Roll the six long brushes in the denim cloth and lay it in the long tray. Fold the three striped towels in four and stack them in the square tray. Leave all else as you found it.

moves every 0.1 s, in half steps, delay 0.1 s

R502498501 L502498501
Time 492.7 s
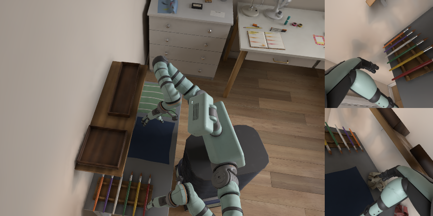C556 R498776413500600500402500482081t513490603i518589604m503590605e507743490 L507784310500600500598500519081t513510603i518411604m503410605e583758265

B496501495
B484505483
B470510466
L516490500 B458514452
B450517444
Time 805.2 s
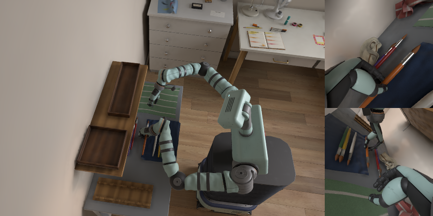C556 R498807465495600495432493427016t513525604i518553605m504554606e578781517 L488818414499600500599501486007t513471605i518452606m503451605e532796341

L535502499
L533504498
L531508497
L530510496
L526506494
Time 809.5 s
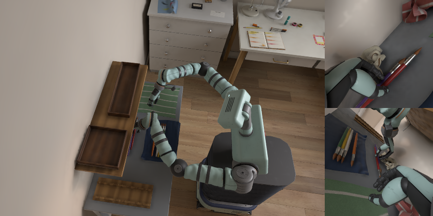C556 R498807465495600495432493427016t513525604i518553605m504554606e578781517 L471817422500600500599500488016t512475605i518446605m503446605e533789355

L504510500
L505506503
L507502504
L510502503
L511504504
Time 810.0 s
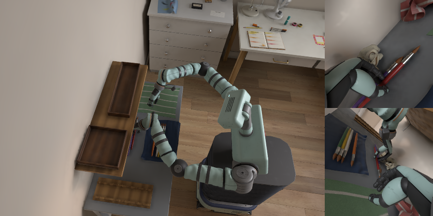C556 R498807465495600495432493427016t513525604i518553605m504554606e578781517 L472820422499600500599501488016t512475605i518446605m503447605e533791356

L511504504
L512502502
L513504501
L512504500i500501501
L512506500
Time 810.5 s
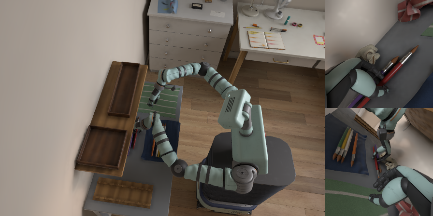C556 R498807465495600495432493427016t513525604i518553605m504554606e578781517 L474821424499600500599501488017t512475605i518446605m503446605e534792356

L509506500
hold
Lt501500500
Li500501499
Lt501497500i500506499m500503500
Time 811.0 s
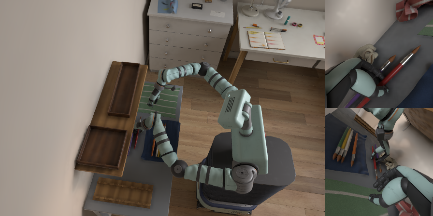C556 R498807465495600495432493427016t513525604i518553605m504554606e578781517 L475822424499600500599501488016t512475605i518446606m503446605e534793356

Lt500495500i500507500m500505500
Lt500495500i500505500m500505500
Lt500494500i500506500m500506500
Lt500498499i500502499m500506499
Lt501495499i500504499m500501499
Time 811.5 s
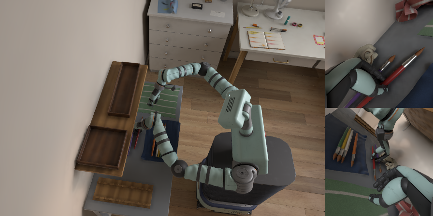C556 R498807465495600495432493427016t513525604i518553605m504554606e578781517 L476822424500600500599500488008t512473605i518453606m503452606e534793356

Lt501491497i499505498m500501498
Lt501490497
Lt501490497i500505498m500502499
hold
hold
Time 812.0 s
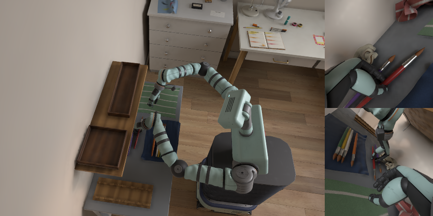C556 R498807465495600495432493427016t513525604i518553605m504554606e578781517 L476822424500600500599500488007t512472605i518453606m503451605e534793356

L502488497
L502478497
L511478492500498500500
L524484486500496500500
L532488483
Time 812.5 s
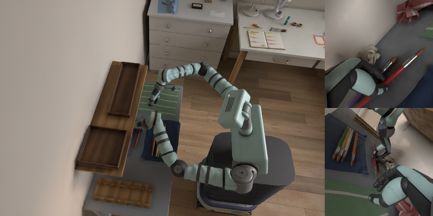C556 R498807465495600495432493427016t513525604i518553605m504554606e578781517 L477819423500600500599500489007t512472605i518453606m503451605e533792355

L532492483500496500500
L530496482
L530496482500496500500
L531498481
L530500482e499506481
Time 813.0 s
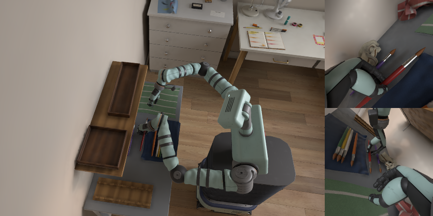C556 R498807465495600495432493427016t513525604i518553605m504554606e578781517 L485818419499600500600501492007t512472605i518453606m503451605e533795350

L530500482
L530502482
L529506484
L527508485
L529508489
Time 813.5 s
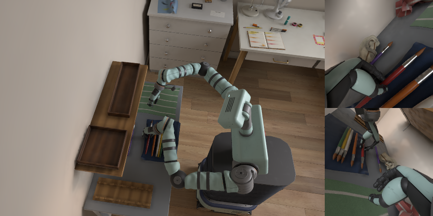C556 R498807465495600495432493427016t513525604i518553605m504554606e578781517 L492820415499600500600501493007t512472605i518453606m503451605e533798344

L532504492
L531500494
L525498496
L515498497
hold
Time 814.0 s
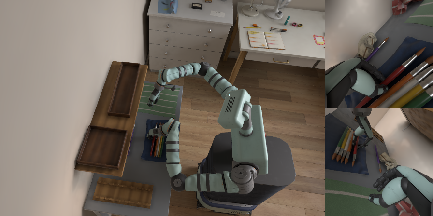C556 R498807465495600495432493427016t513525604i518553605m504554606e578781517 L499821414499600500600501493007t512472605i518453606m503451605e533800341

hold
hold
L504488497
L504480497
L504478497
L508478498
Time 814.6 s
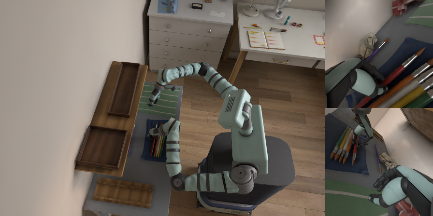C556 R498807465495600495432493427016t513525604i518553605m504554606e578781517 L500820414500600500600500492007t512472605i518453606m503451605e533799341

L514484496
L521492496
L523496495
L523498495
L516502495
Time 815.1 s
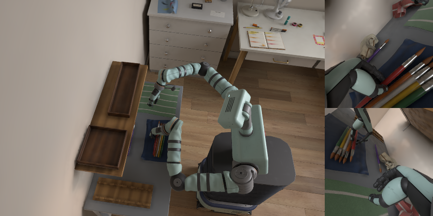C556 R498807465495600495432493427016t513525604i518553605m504554606e578781517 L503817413500600500600501492007t512472605i518453606m503451605e533797340

L511508497
hold
hold
hold
L495490493
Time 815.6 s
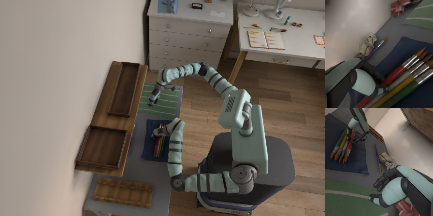C556 R498807465495600495432493427016t513525604i518553605m504554606e578781517 L506819413500600500600500493007t512472605i518453606m503451605e533797340

L487486486500498500500
L483488477
L484492471500498500500
L484496466500496500500
L486498467500496500500
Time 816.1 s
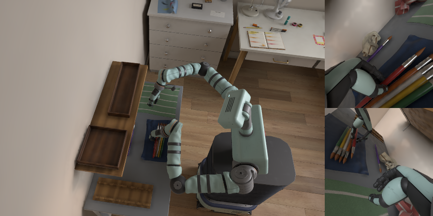C556 R498807465495600495432493427016t513525604i518553605m504554606e578781517 L502817409500600500600500494007t512472605i518453606m503451605e532797336

L486498467500496500500
L487498465500496500500
L485498464
L486500467500498500500
L490508472500496500500
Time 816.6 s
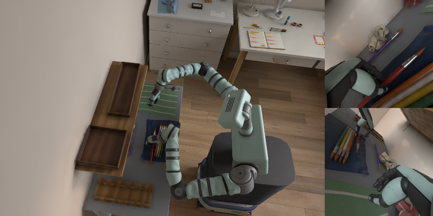C556 R498807465495600495432493427016t513525604i518553605m504554606e578781517 L497817400500600500600500497007t512472605i518453606m503451605e533797329

L498514478
L512514486e508522490
L524506493
L520486497
L511472504
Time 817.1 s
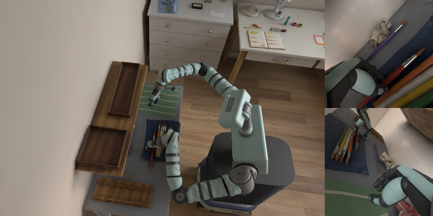C556 R498807465495600495432493427016t513525604i518553605m504554606e578781517 L498821395500600500600500499007t512472605i518453606m503451605e535801325

L512476516
L515486527500502500500
L518492530
L518496530
L517496532500502500500
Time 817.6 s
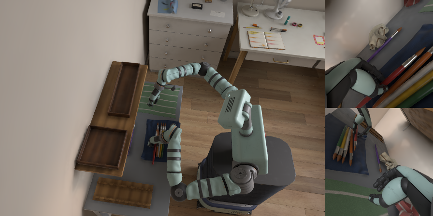C556 R498807465495600495432493427016t513525604i518553605m504554606e578781517 L501817400500600500600500498007t512472605i518453606m503451605e533796329

L518496530
L518496530
L518496530502502501500
L517496528
L513496521e502508526
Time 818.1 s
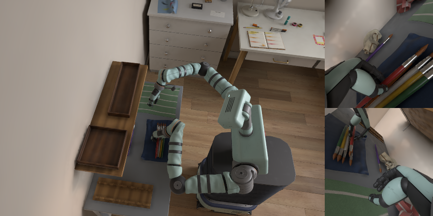C556 R498807465495600495432493427016t513525604i518553605m504554606e578781517 L505817409500600500600500497007t512472605i518453606m503451605e532794337

L509496512
hold
hold
hold
L511498497
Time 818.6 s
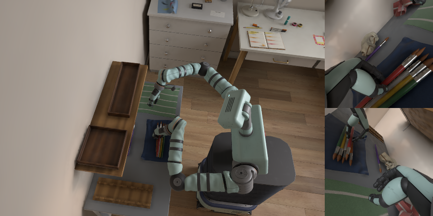C556 R498807465495600495432493427016t513525604i518553605m504554606e578781517 L507817413500600500600500496007t512472605i518453606m503451605e532795340

L518498496
L523498496
L523500495
L516504495
L511506497
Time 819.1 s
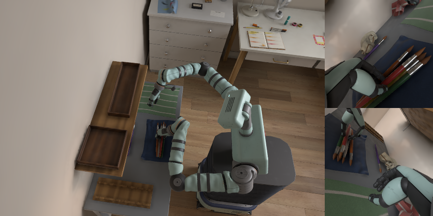C556 R498807465495600495432493427016t513525604i518553605m504554606e578781517 L511818412499600500600501496007t512472605i518453606m503451605e532794339

L508504498
L504500497498498499500
hold
L504496497
hold
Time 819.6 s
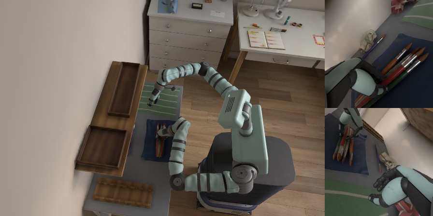C556 R498807465495600495432493427016t513525604i518553605m504554606e578781517 L512819412500600499600500497007t512472605i518453606m503451605e532794339

hold
hold
Lt501493498
Lt500498500i500502500m500501500
Lt500501500i500499500m500499500
Lt500501500i500499500m500498500
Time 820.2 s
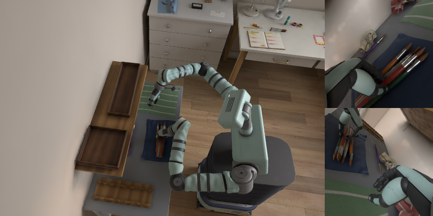C556 R498807465495600495432493427016t513525604i518553605m504554606e578781517 L512819412500600499600500497008t512473605i519452606m503451606e532794339

Lt500502500i500498500m500498500
Lt500502500i500497500m500497500
Lt500503500i500497500m500497500
Lt500501500i500496500
Lt501500500
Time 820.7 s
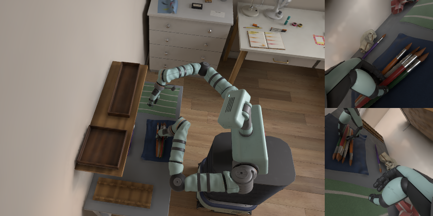C556 R498807465495600495432493427016t513525604i518553605m504554606e578781517 L512819412500600499600500497014t512475605i519449606m503448606e532794339

hold
hold
hold
hold
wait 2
L501484498
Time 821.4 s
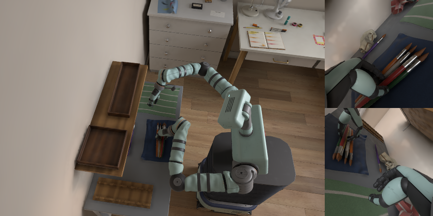C556 R498807465495600495432493427016t513525604i518553605m504554606e578781517 L512819412500600499600500497016t513475605i519447606m503447606e532794339

L497474498502500501500
L479476500501502503500
L459482500500504504500e505524507
L448490499502504505500t500499500i499500500
L444496499502504508500
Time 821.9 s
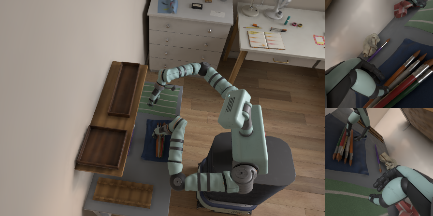C556 R498807465495600495432493427016t513525604i518553605m504554606e578781517 L505814412498600500600502495016t513475605i519447606m503446606e532793340

L442498498502504508500
L442498498501504507500
L444498499500504509500
L443498500501504510500
L441498499502504508500
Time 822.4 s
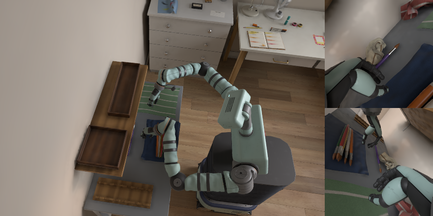C556 R498807465495600495432493427016t513525604i518553605m504554606e578781517 L489815412492600500599508492015t513474605i518447606m503446606e533797341

L441498499501504507500
L443500500501504507500
L447502500501504507500
L459502500502502505500
L472502501
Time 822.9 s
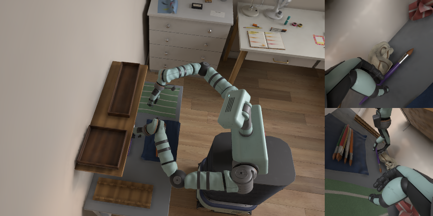C556 R498807465495600495432493427016t513525604i518553605m504554606e578781517 L473816413487599501598513488015t513474605i518447606m503446606e532795343

L487500499
L498498499
hold
hold
hold
L500496491500500496500t500501500
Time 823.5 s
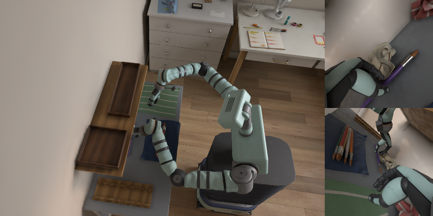C556 R498807465495600495432493427016t513525604i518553605m504554606e578781517 L470817413486599501598514488015t513474605i518447606m503446606e532795345

L497496485500500491500
L492494477500500488500
L490494472499500486500
L494496474499500486500
L496496479499500490500
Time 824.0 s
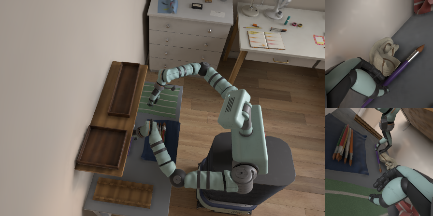C556 R498807465495600495432493427016t513525604i518553605m504554606e578781517 L468816408496600501599504488016t513475605i518447606m503446606e532793344

L498496487498500495500
hold
hold
L503502499
L501508498
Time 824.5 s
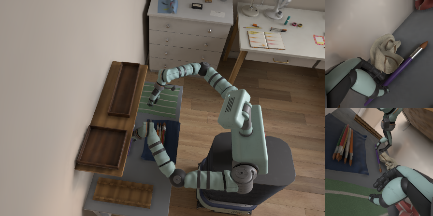C556 R498807465495600495432493427016t513525604i518553605m504554606e578781517 L467817407500600500599500488016t513475605i518447606m503446606e532792344

L499510497
L501508498
L503506502
L506504506
L509502509
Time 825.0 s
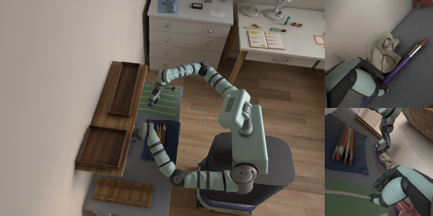C556 R498807465495600495432493427016t513525604i518553605m504554606e578781517 L467820407500600500599500488016t513475605i518447606m503446606e532793344

L510502510i500500499
L511502509m501500500
L511500509
L514500508i500499500
L512500507
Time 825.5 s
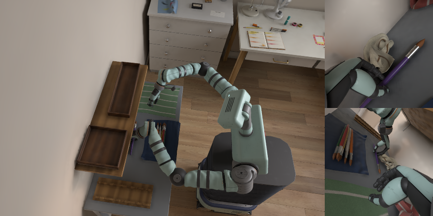C556 R498807465495600495432493427016t513525604i518553605m504554606e578781517 L469821410500600500599500488016t513475605i518447605m504446606e532794346

L511502504
L511500501
L509498500
hold
Lt500500499
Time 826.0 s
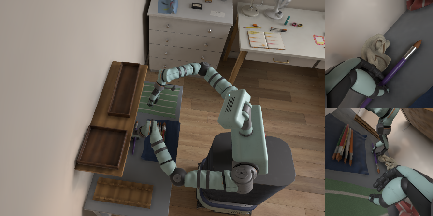C556 R498807465495600495432493427016t513525604i518553605m504554606e578781517 L471822412500600500599500488016t513475605i518446605m504446606e532795346

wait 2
Lt500498500i500502500m500503500
Lt500497500i500504500m500505500
Li500504500m500505499
Lt500496500i500505500m500506499
Li500505500m500505500
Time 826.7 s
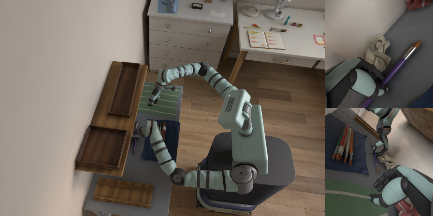C556 R498807465495600495432493427016t513525604i518553605m504554606e578781517 L471822412500600500599500488011t513473604i518449605m504450605e532795346

Lt500502500i500505500m499500500
Lt500498499i500501499m500500499
Lt501493498i500503499m500501499
Lt501491497i500502498
Lt500493498
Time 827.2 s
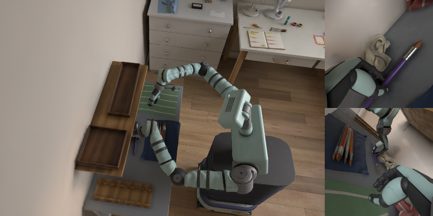C556 R498807465495600495432493427016t513525604i518553605m504554606e578781517 L471822412500600500599500488009t513473604i518452605m504452605e532795346

Li500504499m500502499
Lt500495499m500503499
hold
hold
L501486498
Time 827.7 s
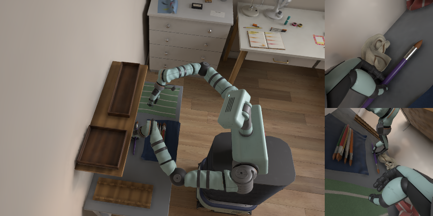C556 R498807465495600495432493427016t513525604i518553605m504554606e578781517 L471822412500600500599500488008t513472604i518451606m504452605e532795346

L504476500
L517478503500502500500
L530486503500504500500
L537492504500506500500e499502490
L538494505500506500500
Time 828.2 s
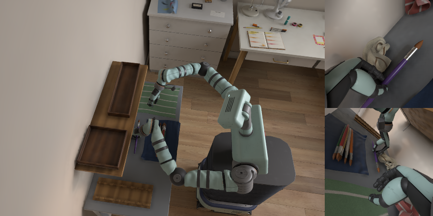C556 R498807465495600495432493427016t513525604i518553605m504554606e578781517 L474818412500600500599500487008t513472604i518452606m504452605e532794346

L537494507500506500500
L537496507
L537498504500504500500
L537498504
L536498506
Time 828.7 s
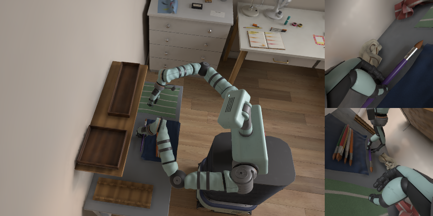C556 R498807465495600495432493427016t513525604i518553605m504554606e578781517 L484818415499600500598501482008t513472604i518452606m504452605e532796343

L537500507501500498500
L537500507
L536500506
L534506505
L532510504
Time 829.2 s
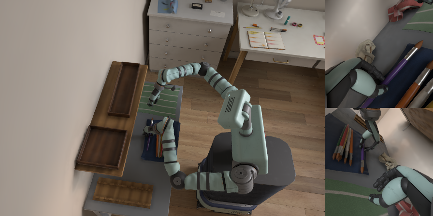C556 R498807465495600495432493427016t513525604i518553605m504554606e578781517 L493819417500600500598500481008t513472604i518452606m504452605e533798343

L530508500
L525502496
L516498495
hold
hold
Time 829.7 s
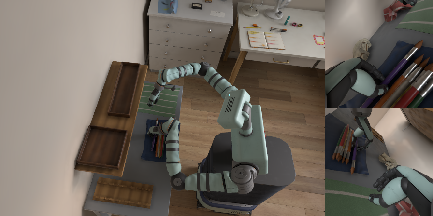C556 R498807465495600495432493427016t513525604i518553605m504554606e578781517 L500821417500600500598500481008t513472604i518452606m504452605e533800342

hold
L502488497
L501480494
L502478492
L506478490
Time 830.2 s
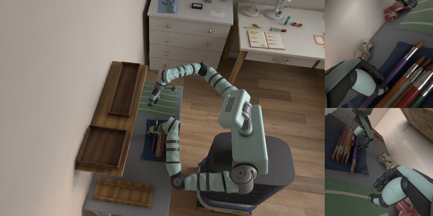C556 R498807465495600495432493427016t513525604i518553605m504554606e578781517 L500819417500600500598500481008t513472604i518452606m504452605e533798342

L512486486
L517492482
L518496480
L516496479
L518496480
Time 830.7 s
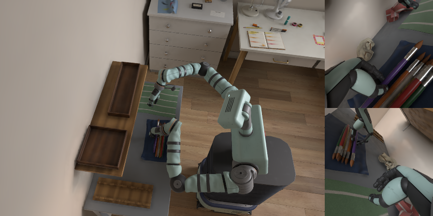C556 R498807465495600495432493427016t513525604i518553605m504554606e578781517 L503817413500600500598500481008t513472604i518452606m504452605e533798338

L515496481
L513502484
L511506488
hold
L504498497
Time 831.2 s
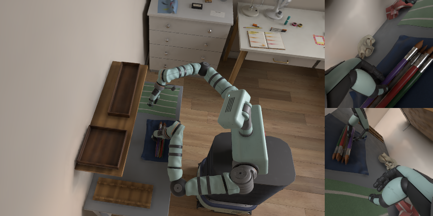C556 R498807465495600495432493427016t513525604i518553605m504554606e578781517 L506818409500600500598500481008t513472604i518452606m504452605e533798334

Lt502494498m500503498
hold
hold
L503498499500498500500
L503500499500496500500
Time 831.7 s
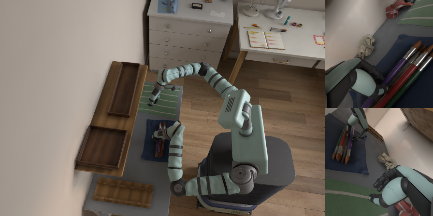C556 R498807465495600495432493427016t513525604i518553605m504554606e578781517 L506818409500600500598500481007t514472604i518452606m503453604e533798334

hold
hold
hold
L502498497t500497499i500502499m500501499
L499498497t500501500i500501500m500501500
